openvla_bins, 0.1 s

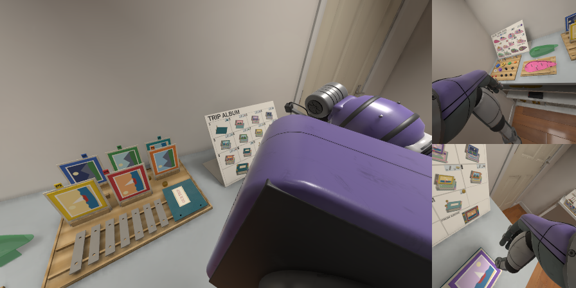R 314 33 549, -12 91 41, 65 -24 72, 26, tips 15 27 124, 21 67 125, 4 68 125, -12 68 122. L -330 267 -257, 0 87 50, 91 21 -36, 96, tips 15 12 123, 21 -106 124, 4 -106 125, -13 -107 122. Base. Head -65 30. Camera 465, 0 -87 -50

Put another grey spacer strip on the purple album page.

107 127 124 131 106 114 67 128 128 128 128 128 128 128 128 128 128 128 128 128 128 128 128 128 128 255 128 128 128 128 128 128 128 128 128 128 128 128 128 128 128 128 128
